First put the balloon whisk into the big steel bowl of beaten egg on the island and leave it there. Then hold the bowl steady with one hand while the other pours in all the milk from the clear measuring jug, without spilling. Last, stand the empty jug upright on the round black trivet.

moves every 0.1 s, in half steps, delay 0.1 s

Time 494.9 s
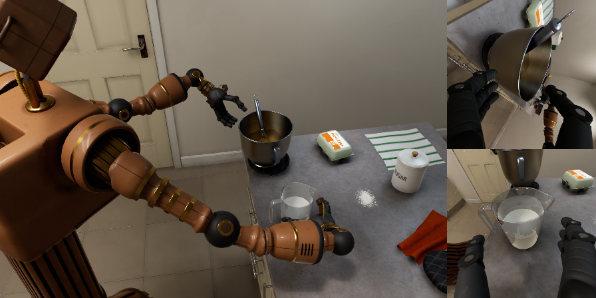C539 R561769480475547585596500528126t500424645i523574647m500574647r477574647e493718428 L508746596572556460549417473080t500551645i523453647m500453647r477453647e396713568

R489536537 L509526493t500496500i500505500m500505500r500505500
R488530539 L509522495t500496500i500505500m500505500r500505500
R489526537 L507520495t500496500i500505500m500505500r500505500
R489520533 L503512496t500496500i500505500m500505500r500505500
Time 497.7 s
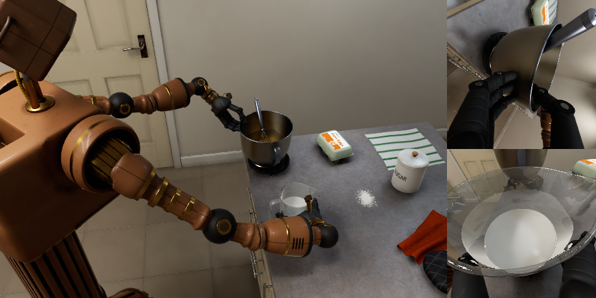C539 R556782496476547585596500528115t500435646i523576646m500567647r477561647e491725435 L510754594572556460549417473024t500520645i523483646m500479646r477487646e398709570

Rt500505501i500494502m500496501r500495500
Rt500518503i500488504m500489502r500489501
Rt500530502i500481505m500483503r500483501 Lm500501500r500505498
Rt500532502m500485503r500483502 L500500500
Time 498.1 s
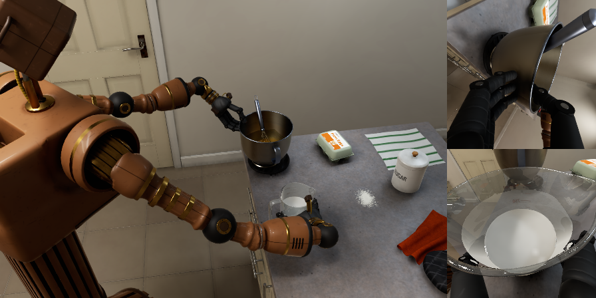C539 R557782496476547585596500528108t500437646i523572647m500563648r477559647e491725435 L511753594572557460550418473019t500519644i523483647m500482645r477487647e398709570

Rt500532500i500484504m500485502r500482501
Rt500533500i500487503
R500496502
R498492502
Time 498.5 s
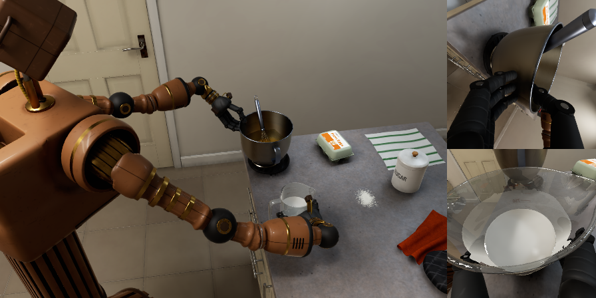C539 R557782496475547585596501528107t500438646i523568648m500562648r477558647e491725435 L511753594572557461550418472019t500519644i523483647m500482646r477487646e398709570

R498486502
R494476501
R484470502500500500500
R475462504500500502500
